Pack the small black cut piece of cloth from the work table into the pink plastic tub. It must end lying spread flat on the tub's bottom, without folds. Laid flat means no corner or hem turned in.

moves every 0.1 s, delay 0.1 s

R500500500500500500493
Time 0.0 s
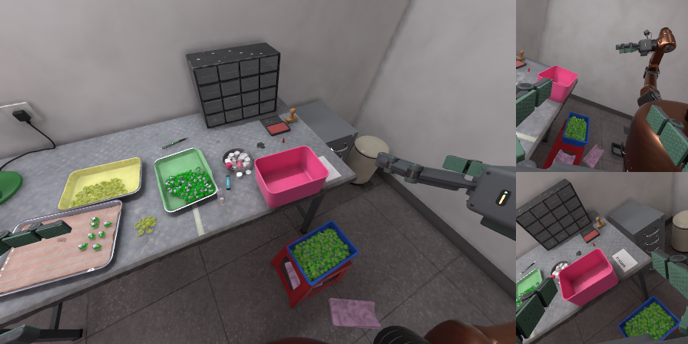C550 R574566313485550585599515509138e653585253 L428574268591507540541487409138e370650209

R497501507499499500500
R492503519498498499483
R485507534497496499500
R479510547496494498482
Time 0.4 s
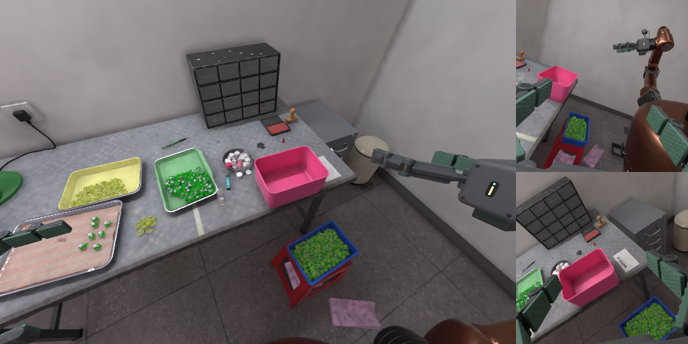C550 R572567317484551584598514510124e652585254 L428574269591507540541487409138e370651209

R475513555496492498500
R473515558496490498487
R472517558497489499500
R472519557498488499485 L500499499
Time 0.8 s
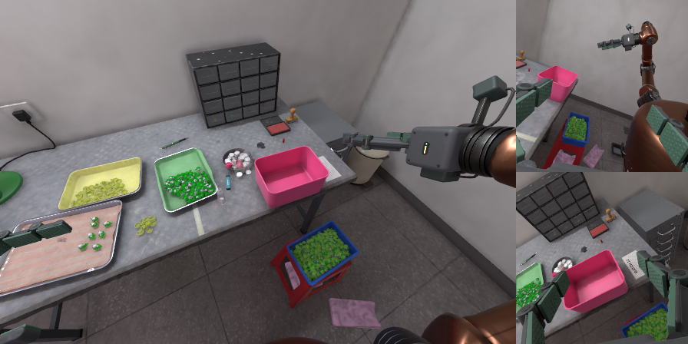C550 R563572337477557579597512520102e649581264 L428574269591507540541487410138e370650209

R471521556499486499500
R471523555500485498488
R471524554500484499500
R470526553501484499491
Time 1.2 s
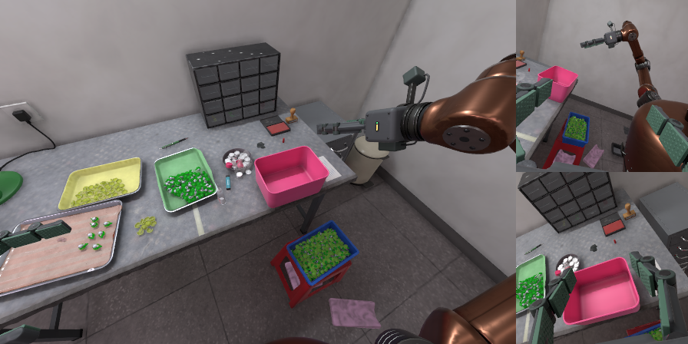C550 R552580357465560572593511536084e645580273 L428574268591507540541487410138e370650209

R470527553501482499500
R470529551502481499493
R470531550503480499500
R470533549504480500494e481510532
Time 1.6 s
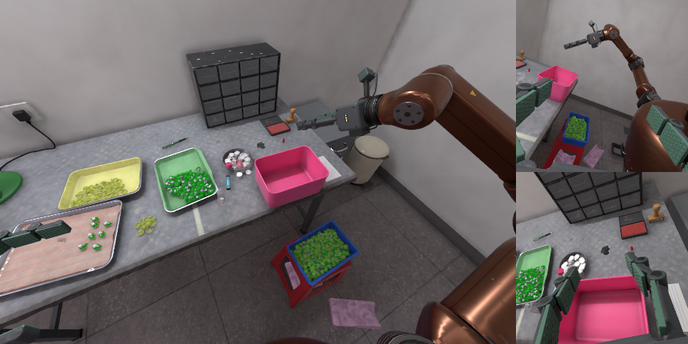C550 R541590376451561562582509556073e639581285 L428574268591507540541487410138e370650209

R469534548504479500500e478511534
R469534548504478500495e474517538
R470535546504478500500e470521540
R470537545504479500497e466528542 Le500500500
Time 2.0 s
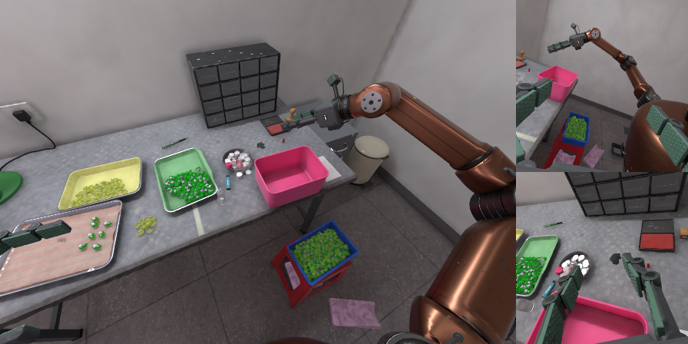C550 R530603394436559549564506576064e631586298 L428574268591507540541487410138e369650209

R471539543504481500500
R472540539504483500500
R475542535504485500500
R476543531503487500496
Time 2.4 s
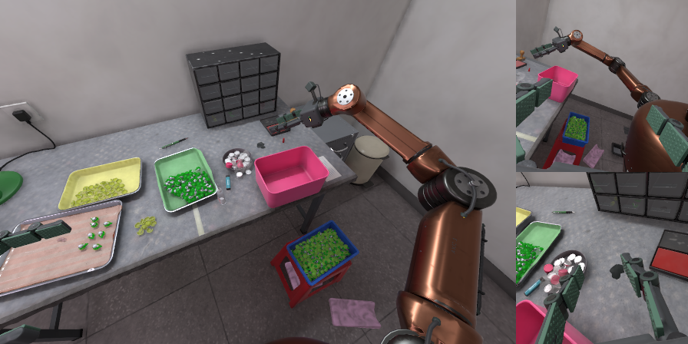C550 R520617409426558534544503590062e617596314 L428574268591507540541487410138e369650209

R479544526502489500500
R481545521502492500500
R485543515502495500500
R488538510
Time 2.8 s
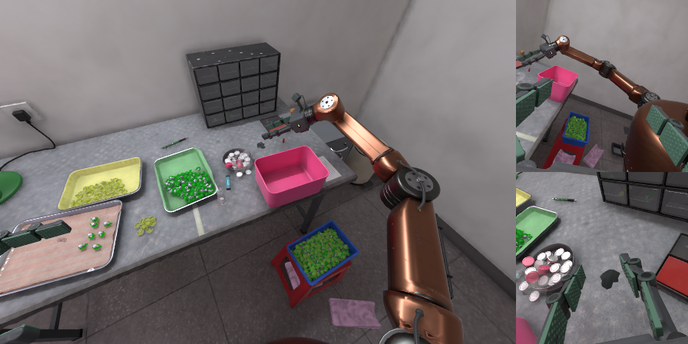C550 R512634419422558524530501595058e602608324 L428574268591507540541487410138e370650209

R493527505
R497514502
hold
hold
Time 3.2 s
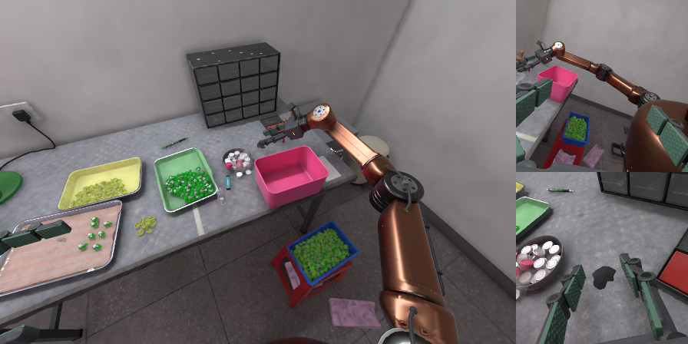C550 R510643421422557524529500596058e597614325 L428574268591507540541487409138e370650209

R500499500500500500500
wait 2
R500499499
hold
R500500499500500500461
R499502500
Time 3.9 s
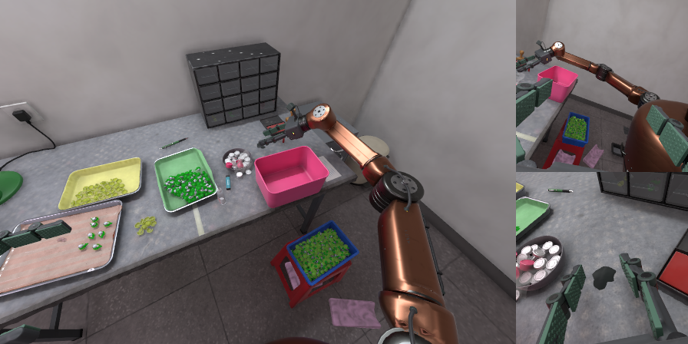C550 R510643421422557524530500596058e597615326 L428574268591507540540487409138e370650209

R497503500
R496505500
R496505500
R496505499
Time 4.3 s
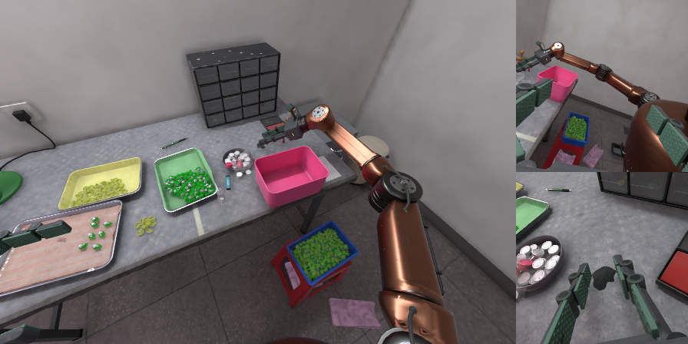C550 R509644421422557524530500596034e597615326 L428574268591507540540487409138e370650209

R496505499
R496505499
R496505500
R496505500
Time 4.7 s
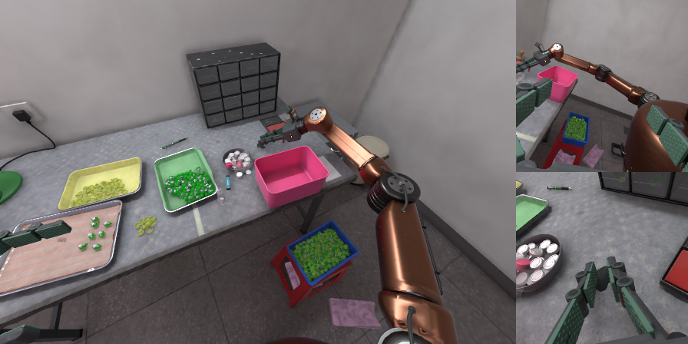C550 R507646421422557524529500596019e596616326 L428574268591507540540487409138e370650209

R497505500
R497505500
R497505500
R496506500
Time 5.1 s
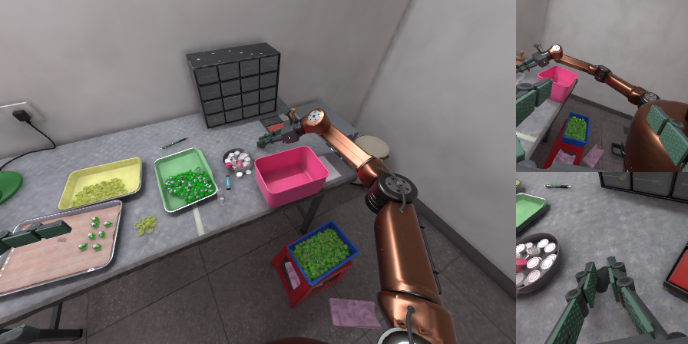C550 R506648421422557524529500596019e595617326 L428574268591507540541487409138e370650209

R496506500
R497506500
R497505500
R497506499
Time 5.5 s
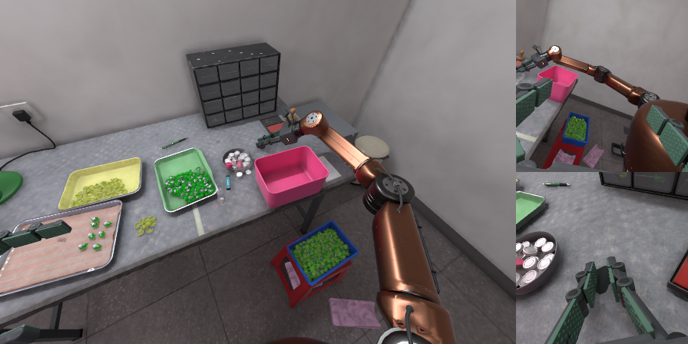C550 R505650421422557524529500596019e594619326 L428574268591507540541487409138e370650209

R500500500
hold
R502500500
hold
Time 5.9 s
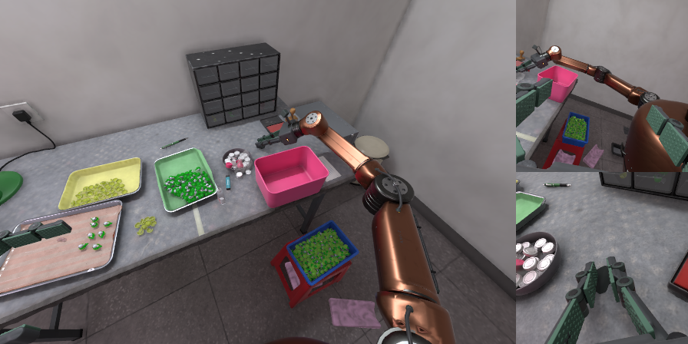C550 R504650421422557524529500596019e594619327 L428574269591507540541487409138e370650209

R501500499
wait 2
R500502500
R500503500500500500497
hold
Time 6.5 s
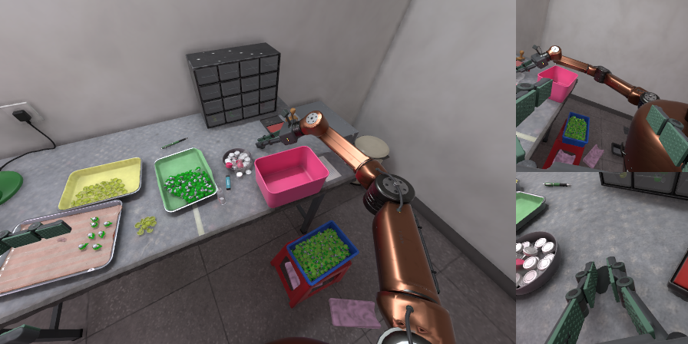C550 R505650421422557524530500596019e594619326 L428574268591507540540487409138e370650209

hold
R500504499
R500504499500500500497
R500504499500500500497
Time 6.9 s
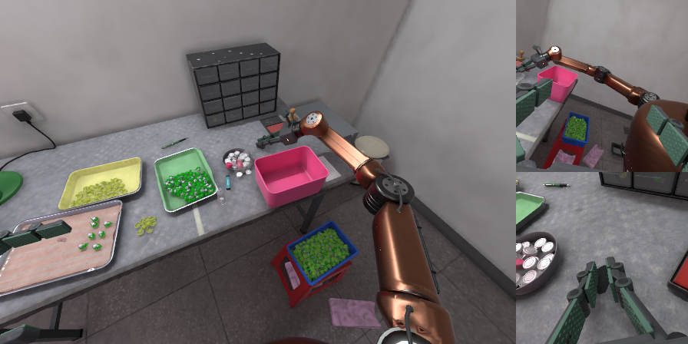C550 R505650421421557524530500596016e594619327 L428574269591507540540487409138e370650209

R501503500500500499497
hold
hold
R500504500
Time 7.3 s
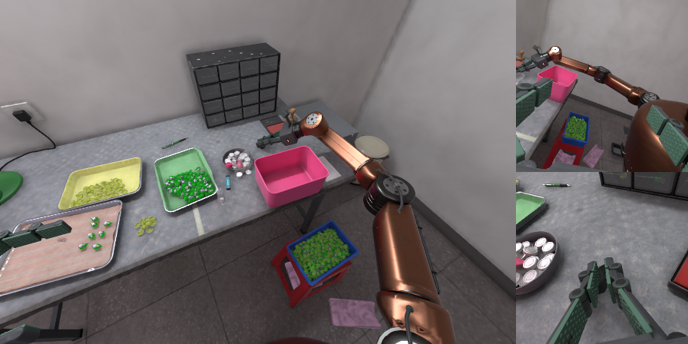C550 R505650421421557525530500596011e595619326 L428574269591507540540487409138e370650209

R500503500499500500497
R500504500
hold
R500504500500500499500
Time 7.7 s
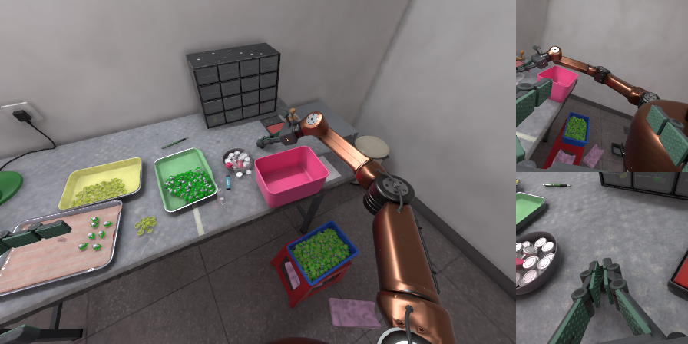C550 R505650421421557524530500596006e595619326 L428574269591507540541487409138e370650209

R500504500500500499497
hold
hold
R500503500500500499505
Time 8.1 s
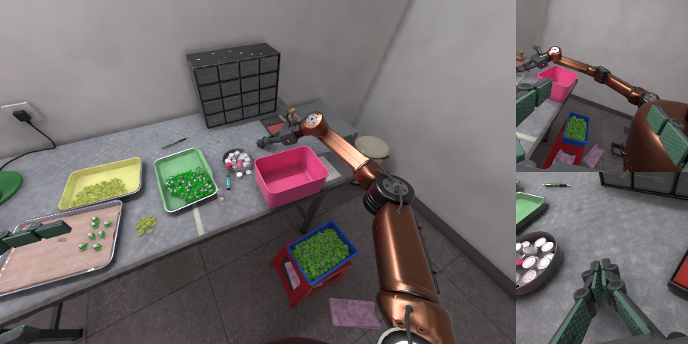C550 R505650421421557524530500596002e595619326 L428574269591507540540487409138e370650209

hold
R500504500500500499495
R500504499
hold
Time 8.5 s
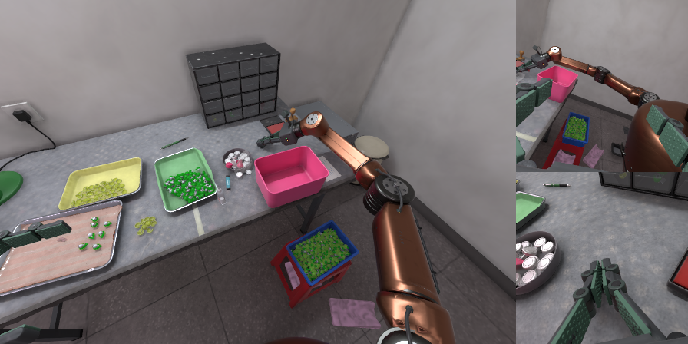C550 R505650421421557525530500596003e595619326 L428574269591507540541487409138e370650209

hold
hold
hold
R500503500
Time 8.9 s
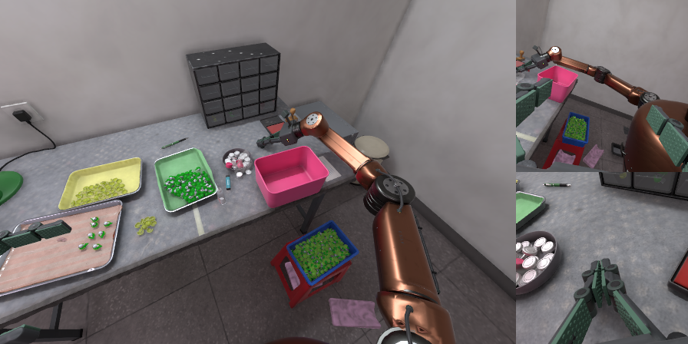C550 R505650421421557525530499595001e595619326 L428574269591507540541487409138e370650209

hold
R500504500
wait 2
R501490500
R503479499499499499500
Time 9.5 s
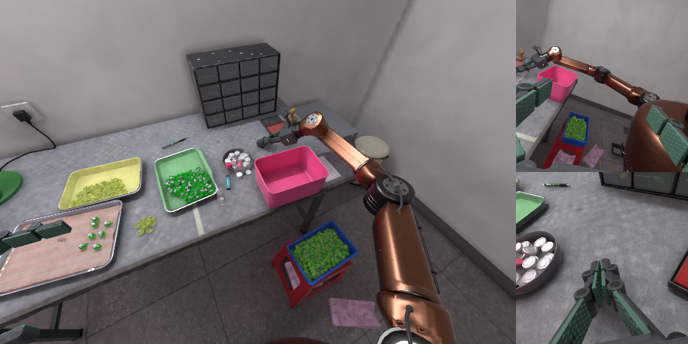C550 R505650421421557525530500596001e595619326 L428574269591507540541487409138e370650209

R509460497500498498500
R515447494500497497500
R520440491500496496500
R523440487500495495500
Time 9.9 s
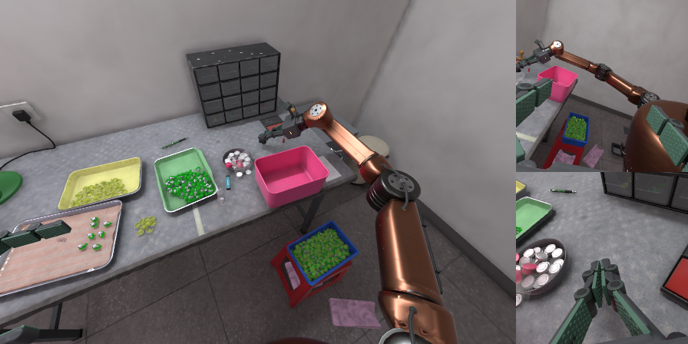C550 R507639420422558523528499596001e595613326 L428574268591507540540487409138e370650209

R524447478500492492500
R524455467500488489500
R520469457500485486500
R516482452500484484500
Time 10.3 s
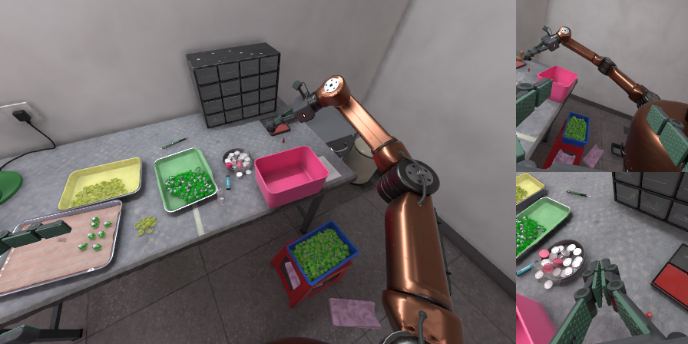C550 R516619413426565516519497598001e597600325 L428574268591507540540487409138e370650209

R514493450500484484500
R513498450500483484500
R512500449500483484500
R511501449500483484500e509484492
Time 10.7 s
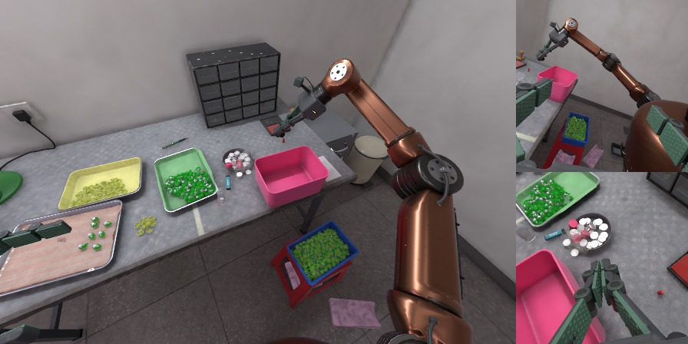C550 R521614395438578504499494600001e602592321 L428574268591507540540487409138e370650209

R511502449500483483500e508484491
R511506449500483484500e508486493
R511516451500484484500
R510528454500485485500
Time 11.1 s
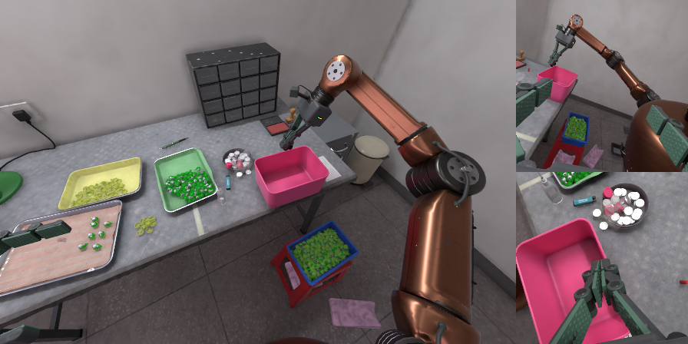C550 R526615377456589494478495597001e606587318 L428574268591507540540487409138e370650209

R508542465500488489500
R505552477499492493500
R503557489499496496500
R501556496
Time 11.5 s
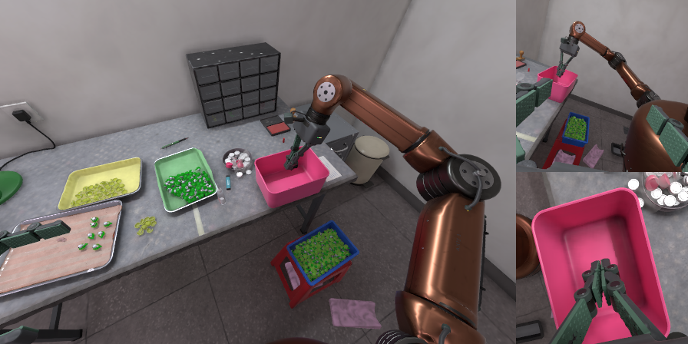C550 R529628364471595489463499593001e612588315 L428574268591507540540487409138e370650209

R500544498499499500500
R500531499
R500517499
hold
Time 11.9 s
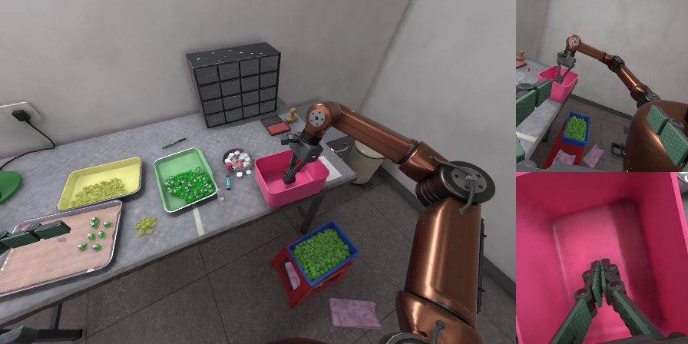C550 R529645362472595488462501592001e614593315 L428574268591507540541487409138e369650209

hold
hold
hold
R500502500
R500504500
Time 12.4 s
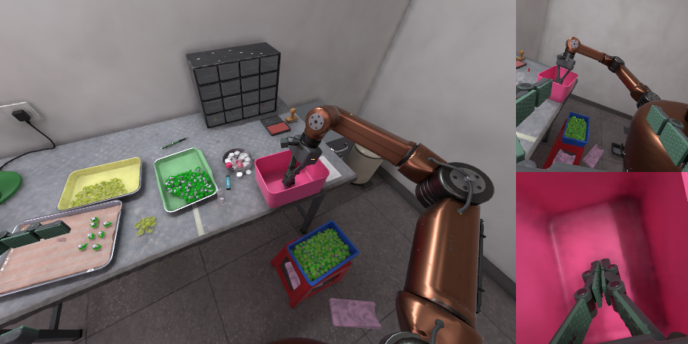C550 R529647362472595488462501592001e614594315 L428574268591507540541487409138e369650209

R500506500
R500506500
R500506499
R500507499e501499499
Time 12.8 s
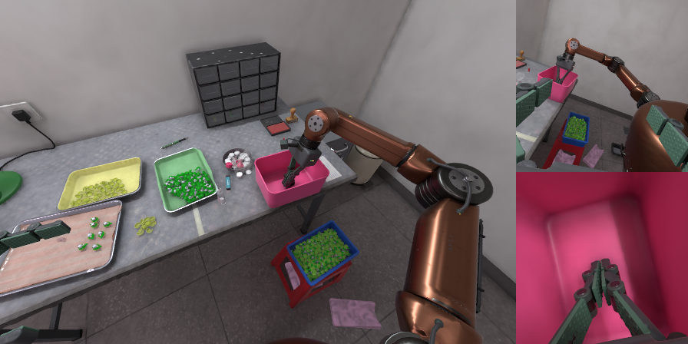C550 R529649363472595488462501592001e614595315 L428574268591507540541487409138e369650209

R500508499
R500500500
hold
R500500500
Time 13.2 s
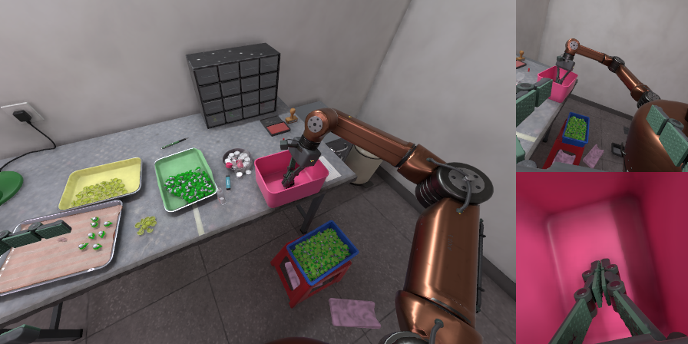C550 R529649363472595488461500592001e614594315 L428574269591507540541487409138e370650209

hold
hold
hold
R500500499500500500510
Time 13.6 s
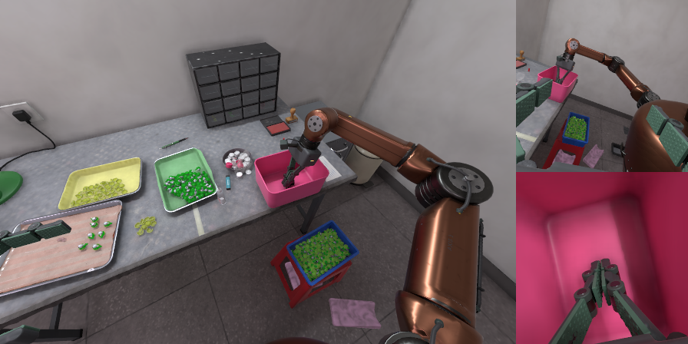C550 R529649363472595488461501592001e614594315 L428574268591507540541487409138e370650209

R500500499500500500508
hold
hold
R500500500500500500507
hold
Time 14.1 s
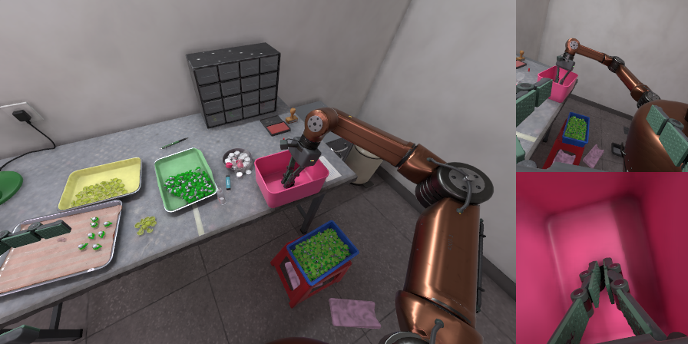C550 R529649363472595488461501592008e614594315 L428574268591507540541487409138e370650209

hold
hold
R500501500500500500509
hold
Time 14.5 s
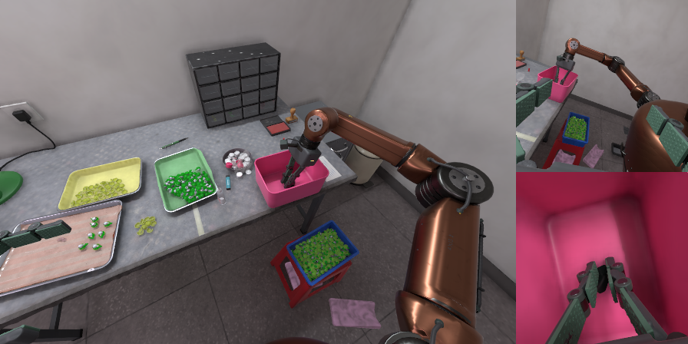C550 R529649363472595488462501592015e614594315 L428574268591507540540487409138e370650209

hold
R501501500
R501501500500500500508
hold
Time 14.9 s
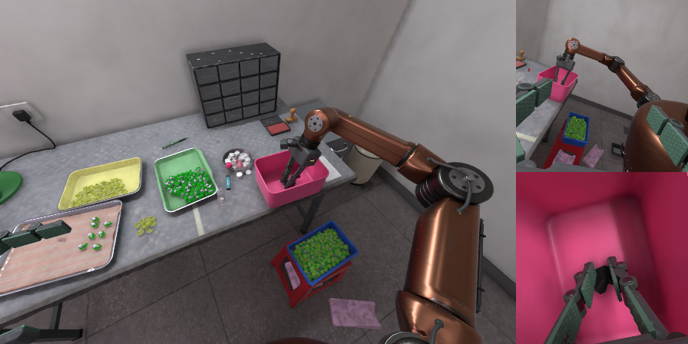C550 R529649363472595488461500592024e614594315 L428574268591507540541487409138e370650209

R500500500
hold
R501498500501500498504
R502493501502500494500
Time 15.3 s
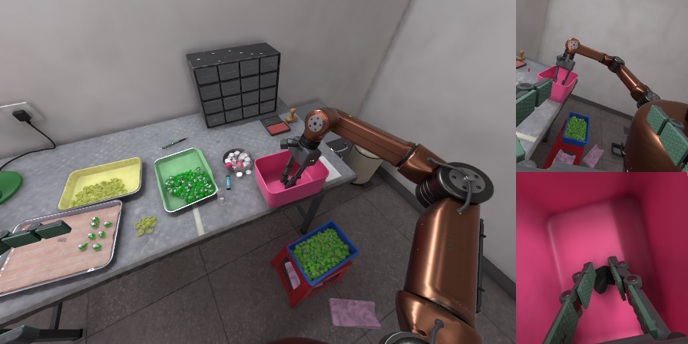C550 R529649363472595488462501592031e614594315 L428574268591507540540487409138e370650209

R503490501504500490518
R503489501505500488500
R504491501506500487500
R504493502506500486500
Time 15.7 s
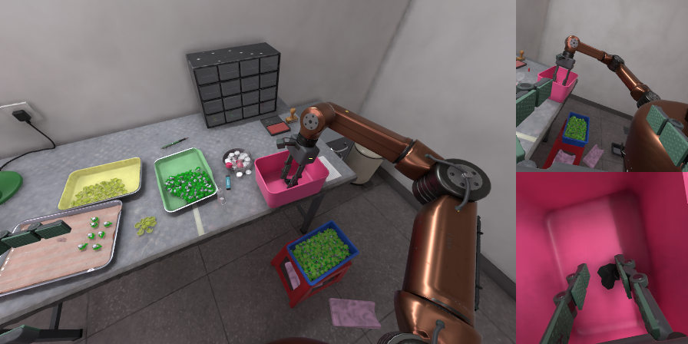C550 R530646363481598491462501592048e611592317 L428574268591507540540487409138e370650209

R503495501505500488500
hold
hold
hold
